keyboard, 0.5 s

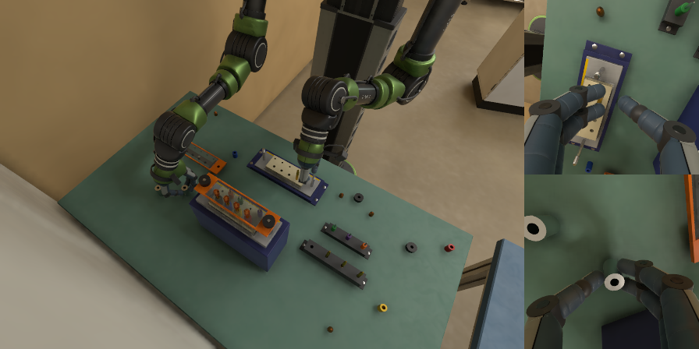R -250 722 400, 9 99 7, 76 -11 64, 14, tips 0 -16 146, 12 14 147, -12 15 147. L 117 635 400, 8 99 5, -40 8 -91, 13, tips 0 16 146, 12 -15 147, -12 -14 146. Base. Camera 763, -1 85 53, 100 2 0

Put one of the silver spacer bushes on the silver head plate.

R> d85 r41 w32 q2 x14 thumb 0 10 -4 index 0 -6 -3 middle 0 -8 -3 L> d73 r8 s92 k2 q16 j2
